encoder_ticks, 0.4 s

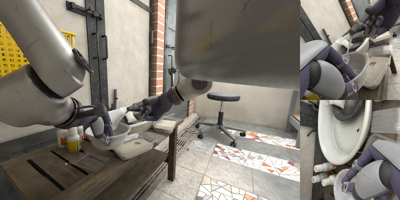R joints -18 95 77 135 33 -54, 468 274 607, -4 99 -11, 65 -6 -76, 0, tips 16 44 137, 23 54 138, 5 33 81, -11 28 71. L joints 52 68 130 -48 -65 -26, 375 345 544, 30 -26 -92, -94 10 -33, 0, tips 17 -43 136, 23 -59 138, 6 -56 136, -12 -58 134. Camera -32 275 739, 97 -13 -19, -13 -99 1
1842,3127,2920,3581,2421,1437,0,16,44,137,23,54,138,5,33,81,-11,28,71,2638,2823,3531,1503,1309,1754,0,17,-43,136,23,-59,138,6,-56,136,-12,-58,134

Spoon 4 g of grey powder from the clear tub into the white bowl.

1856,3025,3023,3602,2320,1591,0,23,63,130,22,35,128,5,32,79,-11,28,71,2631,2823,3533,1513,1299,1757,0,16,-67,126,21,-41,129,5,-51,132,-12,-54,132
